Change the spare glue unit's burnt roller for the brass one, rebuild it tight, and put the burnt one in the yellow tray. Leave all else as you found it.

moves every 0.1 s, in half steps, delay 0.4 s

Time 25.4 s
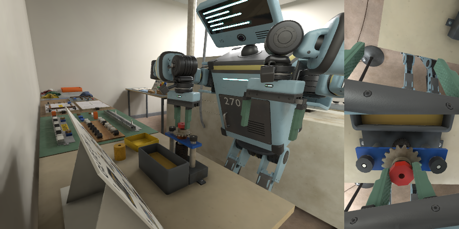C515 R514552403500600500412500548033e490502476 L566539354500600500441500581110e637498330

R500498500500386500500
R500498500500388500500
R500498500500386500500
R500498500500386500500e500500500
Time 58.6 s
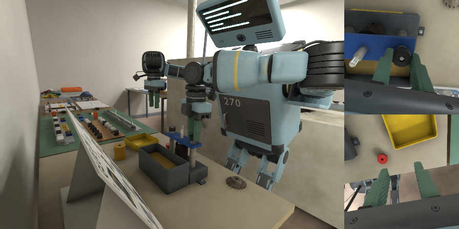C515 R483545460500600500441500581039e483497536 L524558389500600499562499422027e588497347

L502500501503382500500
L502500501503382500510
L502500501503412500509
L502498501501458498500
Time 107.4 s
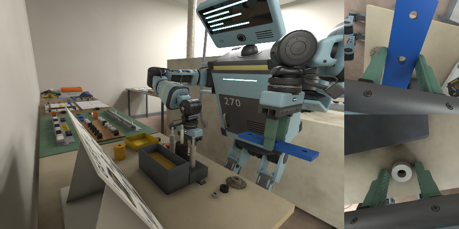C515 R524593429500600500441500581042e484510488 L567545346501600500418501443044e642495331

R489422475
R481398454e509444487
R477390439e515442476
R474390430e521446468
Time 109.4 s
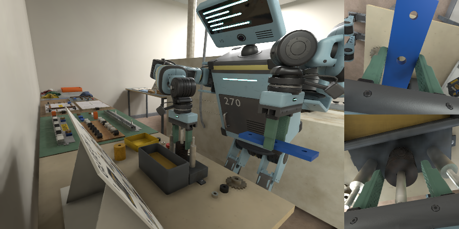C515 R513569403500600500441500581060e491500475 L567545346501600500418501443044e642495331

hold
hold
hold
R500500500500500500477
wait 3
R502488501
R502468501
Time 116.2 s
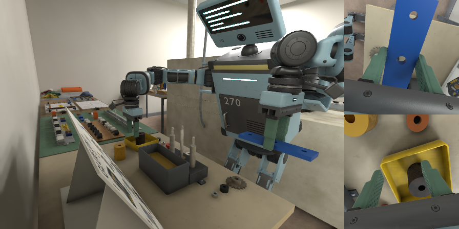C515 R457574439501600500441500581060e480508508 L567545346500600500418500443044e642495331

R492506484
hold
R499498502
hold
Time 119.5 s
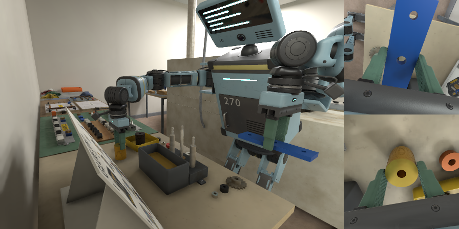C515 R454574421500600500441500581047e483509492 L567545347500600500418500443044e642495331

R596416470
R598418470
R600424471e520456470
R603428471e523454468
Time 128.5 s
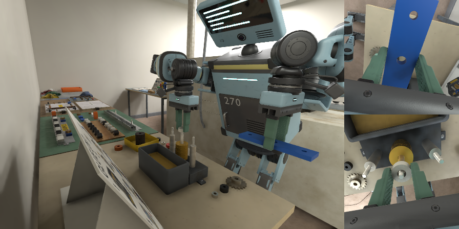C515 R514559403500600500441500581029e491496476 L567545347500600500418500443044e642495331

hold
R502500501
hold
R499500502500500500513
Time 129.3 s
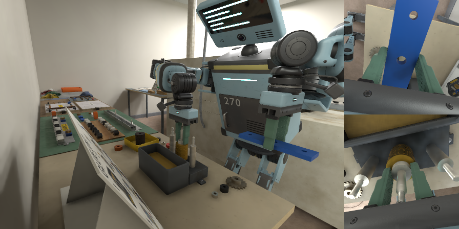C515 R513566403500600500441500581042e490500476 L567545347500600500418500443044e642495331

R500468500
R500436500 L498496503
R500406500 L483496520
R500396507500500500490e507444510 L463496540
R487422542e490454545 L441498564
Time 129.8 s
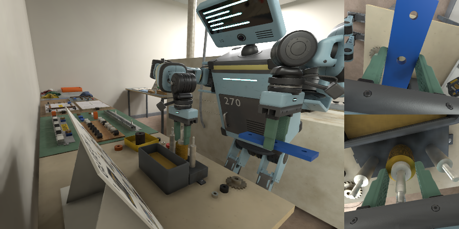C515 R513565403500600500441500581042e490499476 L567545346500600500418500443044e642495331

R471464580e471480578 L425498584
R464502605e462500601 L415498594
R463524609e465512606 L415496594502500501500
R466544609e470528606 L419500592
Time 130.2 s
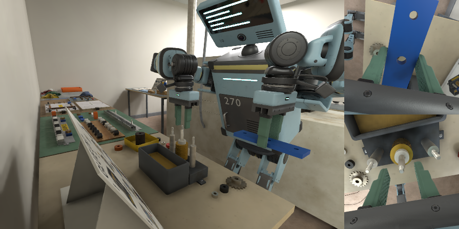C515 R513545404500600499441500581032e490489480 L562545352500600500418500443044e633493331

R466554601e478530605 L418496589
R470570597 L420502590
R470574589 L420500590
R472584583 L422504587
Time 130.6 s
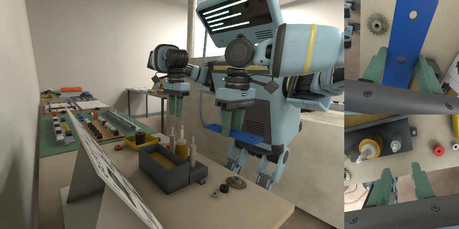C515 R505548429500600499441501581032e483491503 L542545374500600500418500443044e609489337

R475590576 L428506579
R480592565e505540561 L445506559e440500553
R483590554e506536546 L466504537e466498537
R489570536 L484500515e483500517
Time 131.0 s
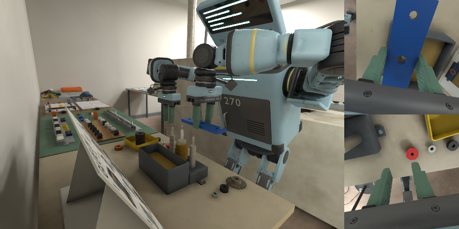C515 R499562447500600499441500581032e481501523 L526546391500600500418500443044e588489349

R495548521 Le498500503
R497522508
R498506503
L502500501501500498500
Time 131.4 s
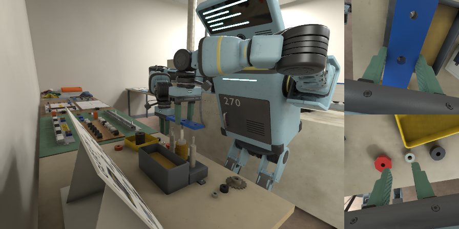C515 R495583461500600500441500581032e482509534 L515548402500600500418499443044e578489358

hold
R501500498
R501512498 L501500498
R501524498 L501504498
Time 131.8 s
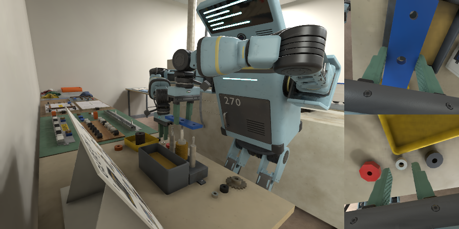C515 R494586462500600500441500581032e482510535 L516548402500600500418500443044e578489358

R502532501 L501510498
R500530500 L501514498
R500520500 L500522500
L500528500
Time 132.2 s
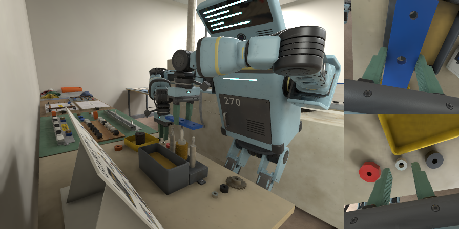C515 R494589462500600500441500581032e482511534 L516549402500600500418500443044e578490357

L502524501
L502518501
L500524500
L500534500
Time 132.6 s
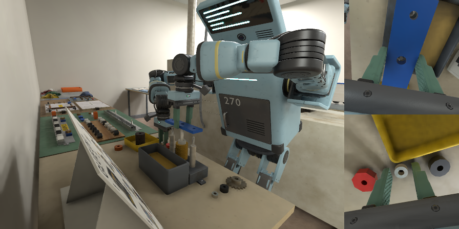C515 R494593462500600500441500581032e482513534 L516554402500600500418500443044e578492357

L500534500
L500524500
L502512501
hold
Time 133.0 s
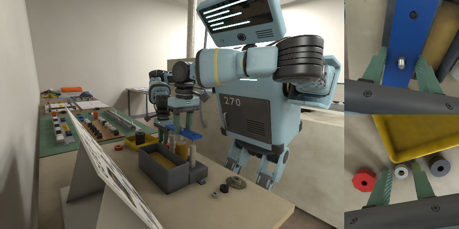C515 R494593462500600500441500581032e482513534 L516559402500600500418500443044e577496357

hold
hold
R500500500500500500480 L500500500500500500512
hold
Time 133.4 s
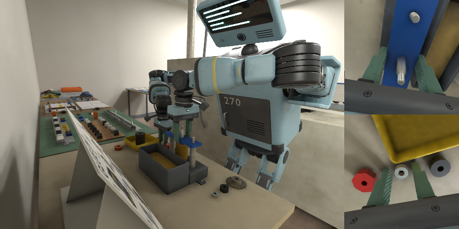C515 R494593462500600500441500581032e482513534 L516564402500600500418500443044e577498356

L500498500
hold
L500488500
R500500500500500500492 L500464500
R502486497 L500434500e504460505
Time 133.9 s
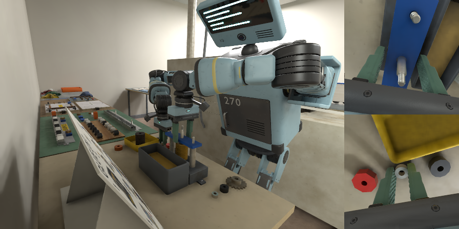C515 R494593462500600500441500581019e482513534 L516564402500600500418500443056e577498356

R503460490 L500412500e508450506
R506430472 L514424481500520500476e523462489
R512408449 L537460443499556502500
R517402429 L553502410497582500500
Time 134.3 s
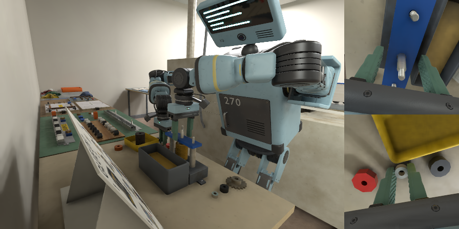C515 R495592462500600500441500581019e482513534 L516557402500600500418500443056e578494357

R519402415e494450419 L560522397497594500500
R520408411e499450413 L558540403498600499500
R523416408e507452406 L552560414497602500500
R524428402 L546582427497602500500
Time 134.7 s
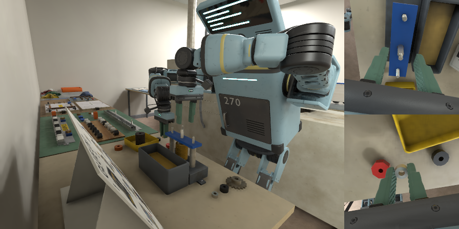C515 R496577454500600499441500581019e481505526 L521547394500600500406500467032e587490349

R524442396 L537598438497602500500
R521466409 L528606451497584500500
R515490435500500500500 L521606464497554500500e520546490
R508502461 L515590476498526499500
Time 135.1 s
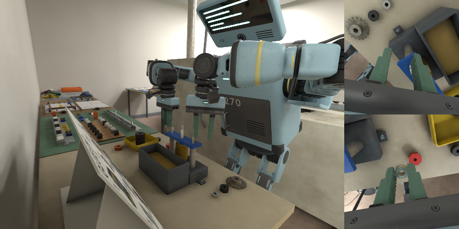C515 R501557434500600500441500581019e482495505 L533557375500600500408500539032e602500338

L508564486
R500500497 L503536492
L502514497
hold
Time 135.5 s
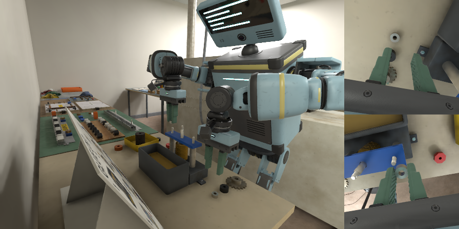C515 R505552417500600501441500581019e485494490 L539580365500600500440500580032e608511335

hold
L500500500
R500504500 L500508500
R500512500 L500520500
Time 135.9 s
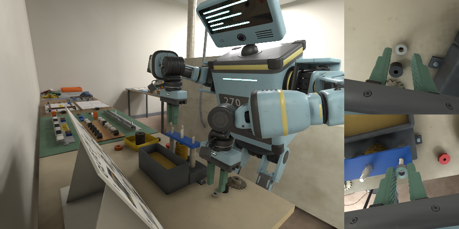C515 R505552416500600500441500581019e485494490 L540586364501600500441500581032e608513335

R500516500 L500528500
R500516500 L500532500
R500522500 L500526500
R500536500e498512499
R500534500
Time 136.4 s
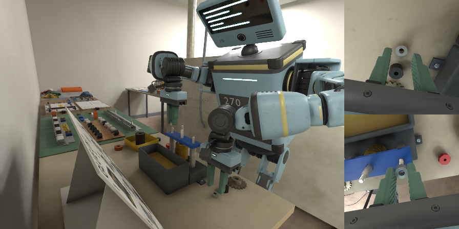C515 R505553416500600500441500581019e485495490 L540589363501600500441500581032e608515335

R500518500
hold
L500500500
hold
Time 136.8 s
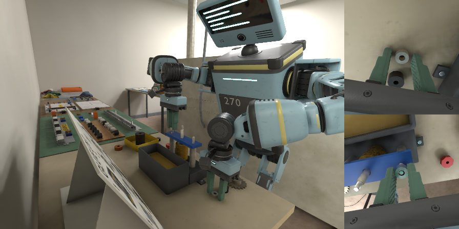C515 R505559416500600500441500581019e485497490 L540593363501600500441500581032e608516335

R500500500500500500513 L500500500500502500480
hold
hold
hold
R500484500 L500484500
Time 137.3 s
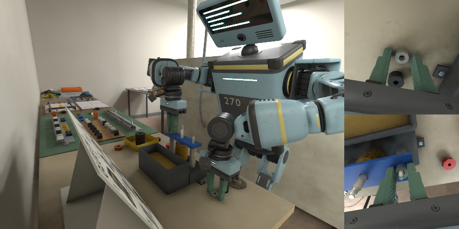C515 R505561416500600500441500581031e485498490 L540593363500600500442500581019e608516335

R500456500 L499454502500500500492
R492450524500500500507 L495418511
R480472565 L488390523e490444503
R470504597 L478378541e479438509
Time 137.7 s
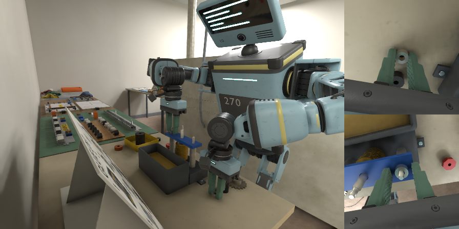C515 R505558416500600500441500581032e485497490 L540591363501600500442500581019e608516335

R464532607 L468382558500500500500e460440521
R465556606 L460400575e442448532
R468566603 L452418586
R470572599e502532603 L456448582
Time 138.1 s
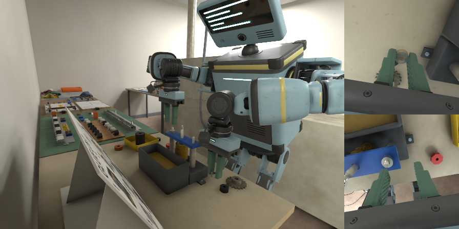C515 R500554431500600500441500581039e482495502 L536567370500600500442500581019e606505336

R470572599 L466476564
R472572596 L479496539
R473570589 L491502516
R476558574 L498500503
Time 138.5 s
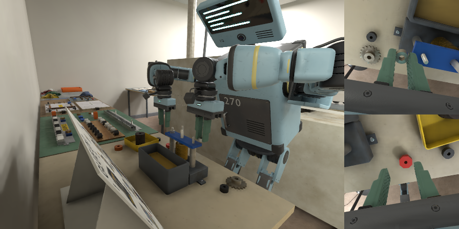C515 R493569453500600500441500581039e481502525 L527552387500600499442501581019e593496344

R483542554
R491524533
hold
hold
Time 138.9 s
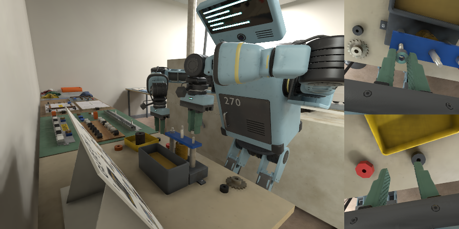C515 R488583471500600500441500581039e485509544 L525552390500600499442500581019e588496347

hold
hold
R500514500500478500500 L500506500
R498530499500460500500 L500514500
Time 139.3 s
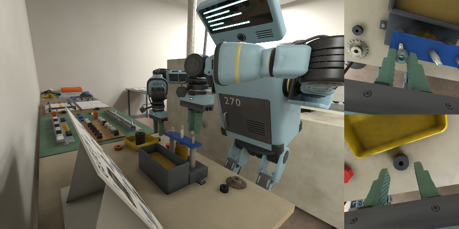C515 R487585474500600500441500581039e486510548 L525552390500600500442500581019e588496347

R498538499500470500500e496506492 L500518500
R500534500 L498518499
R500520500 L500530500
R500508500 L500538500
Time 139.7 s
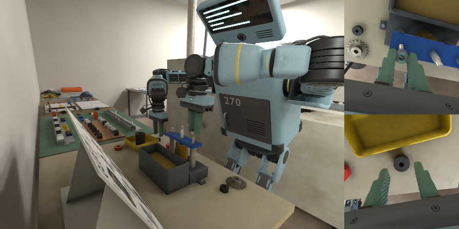C515 R487589473500600500428500569039e486512547 L525554390500600500442500581019e588496347

L500528500
hold
hold
hold
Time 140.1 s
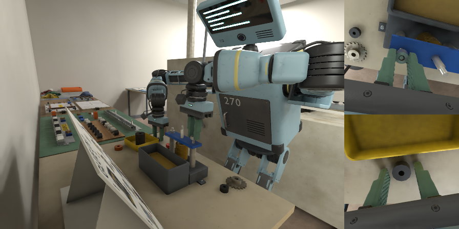C515 R487593473500600500427500568039e486512546 L525561390500600500442500581019e588500346

R500500500500500500477 L500500500501500498513
hold
hold
hold
R503488492500492500500 L500484500
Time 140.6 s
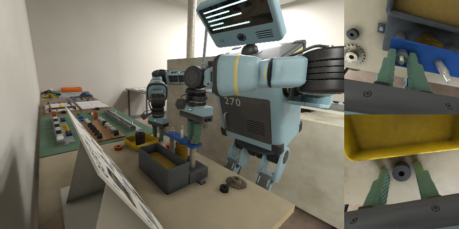C515 R487593473500600500427500568039e486512546 L525561390500600500442500581020e588500346

R508470479500478500500 L500456500
R513448458500450500500 L518450486499500502507
R520430435500414500500 L549470459e557480465
R524420419500390500500e481460427 L572504438e578500450
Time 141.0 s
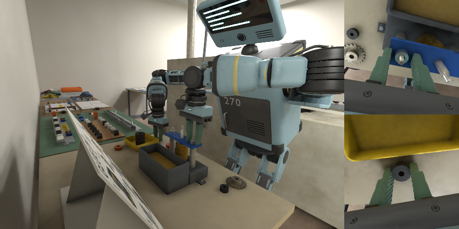C515 R487592473500600500425500566027e485512545 L525560390501600500442500581032e588500346

R526418413500384500500e483456418 L579534432e587518452
R527422411500382500500e489458413 L572562438e579534459
R527426411500382500500e494464409 L558584451e567542469
R530430408500382500500e500468408 L542598466e544546480
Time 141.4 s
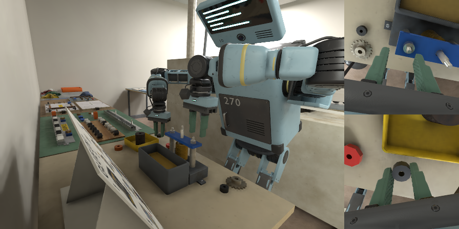C515 R491578460500600500401500515027e482506534 L534554383500600500442500581039e598497340

R530434404498382499500e505470405 L526602477e524546490
R530444403498382499500e510480404 L514588488
R528452404497382500500e516484406 L506560495
R525472417499382502500e517496419 L503536500
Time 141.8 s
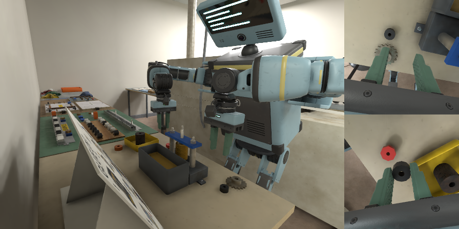C515 R496563443500600500418500442027e481498515 L546568373500600500442500581039e613505333

R519490440497382500500e513506441 L500514500
R510504465498408499500e507510466
R502504487500456500500
hold
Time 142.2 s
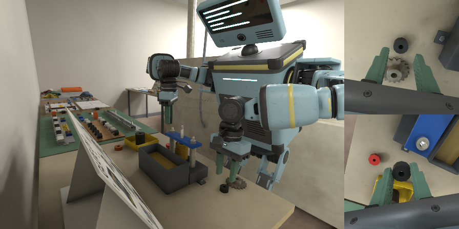C515 R502552422500600500493500400027e484495495 L549584370500600500442500581039e614512333

hold
hold
hold
R500508500 L500514500500518500500
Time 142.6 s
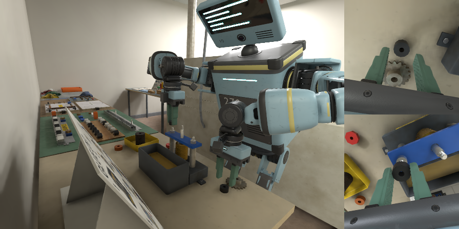C515 R504552416500600500544500410027e485496490 L549585370500600500442500581039e614512333

R501516498 L500530500500534500500
R501518498 L500538500500526500500
R500516500 L498534499500510500500
R502516501 L500522500
R500516500
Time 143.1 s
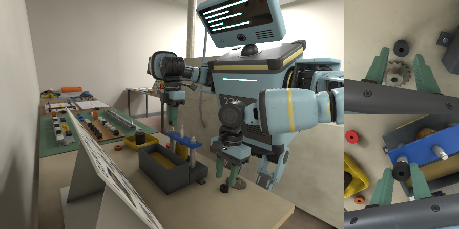C515 R504553416500600500543500410027e485497490 L549587370500600500449500586039e613514333

R500510500
hold
hold
R499504502500544500500 L500500500500500500477
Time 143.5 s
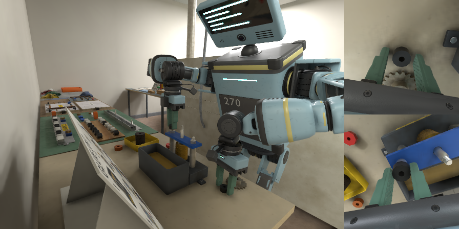C515 R505557416500600500543500410027e484499490 L549593370500600500456500590039e613516333

R499504502500590500500e500494503
R499504502500610500500
R500504500500612500500
R500504500500612500500e500490503
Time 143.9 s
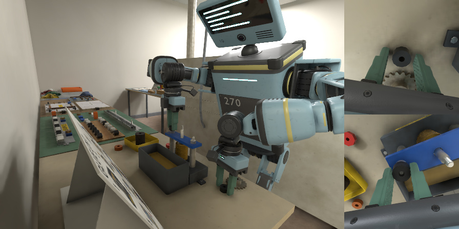C515 R505557416500600500523500403027e484499490 L549593370500600500456500590026e613516333

R500504500500612500500 L500496497
R500504500500612500500 L504474491
R500506500500612500500e503488500 L512446484
R500506500500612500500 L520416475500494500500
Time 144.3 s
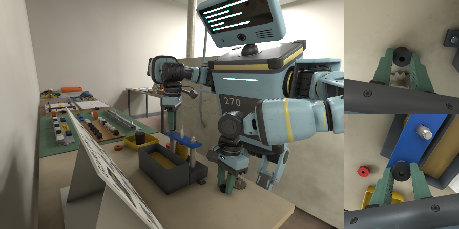C515 R505557416500600500453500412027e485497490 L549593370500600500456500590026e613516333

R500506500500612500500 L526394467500488500500
R500506500501612498500e502492497 L527382466500486500500
R500506500501610498500 L527382466501486498500e548444495
R500506500500610500500 L527386466500486497500
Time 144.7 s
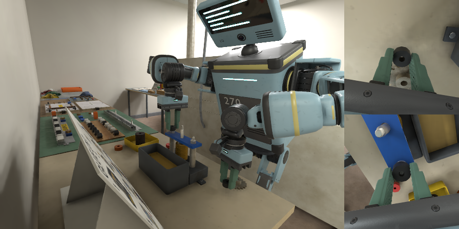C515 R505557416500600500403500475027e485494490 L551582367500600500455500589026e618511332

R500506500501612498500e504486498 L525396469498488499500
R500506500501612498500 L520422475500490500500
R500506500500612500500 L513450482
R498506499501612498500e503490500 L505478489501498498500
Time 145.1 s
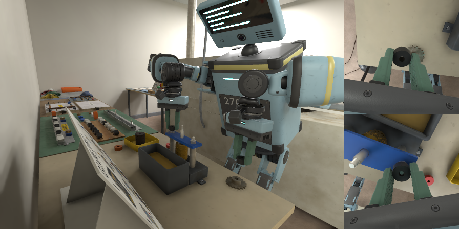C515 R505557416500600500416500554027e486492490 L557557360500600500446500584026e629499331

R500506500501610498500
R497506500500612500500e504484501
R497506500500612500500
R499506502500612500500e507480497
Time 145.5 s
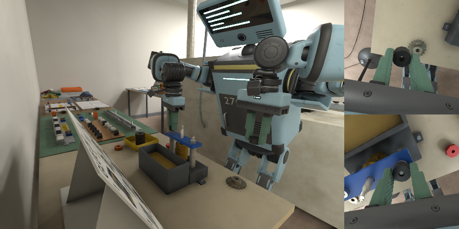C515 R505557416500600500483500598027e487489489 L561545356500600500442500581026e633495331

R499506502500604500510
R499506502501566498509
R498504499500524500500
hold
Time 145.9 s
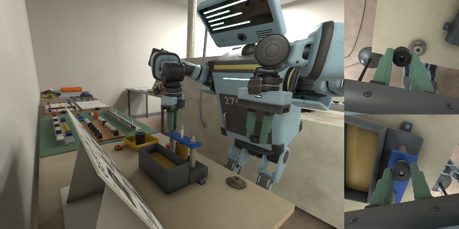C515 R505557416500600499560500580027e488485489 L561545356500600500442500581026e633496331

R500498500500492500500
R502498501500450500500
R500500500500406500500e495512504
R500502500500386500500
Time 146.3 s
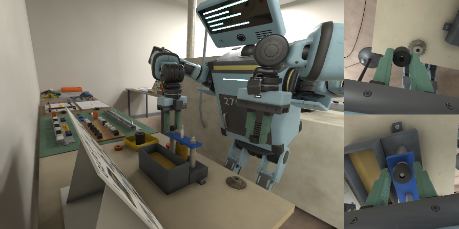C515 R505558416500600500581500559036e488484488 L560545356500600500442500581026e633496331

R500500500500382500500
R500500500500382500500e494516505
R500500500500380500500
R500500500500380500500e496512502
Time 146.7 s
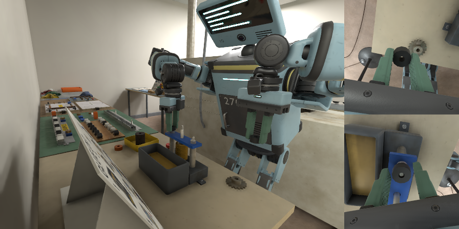C515 R505558416500600500536500593036e487487489 L560545356500600500442500581026e633496331

R500502500500380500500
R500500500500382500500
R500500500500382500500e497514500
R500500500500380500500
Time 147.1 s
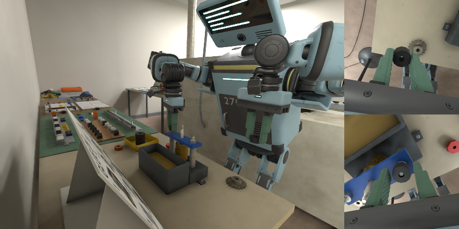C515 R505558416500600500441500581036e486491489 L560545356500600500442500581026e633496331

R500498500500380500500e498508503
R500502500500382500500
R500500500498382499500e498508503
R500500500500382500500
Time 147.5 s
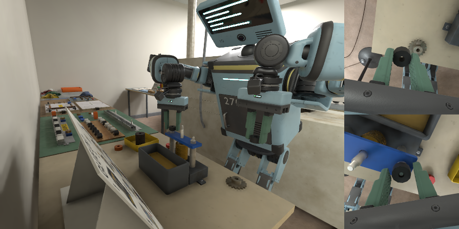C515 R505558416500600500400500505036e485494489 L560545356500600500442500581026e633495331

R500500500499380502500
R500502500500380500500e498510499 L500500500
R500500500500382500500
R500498500500382500500
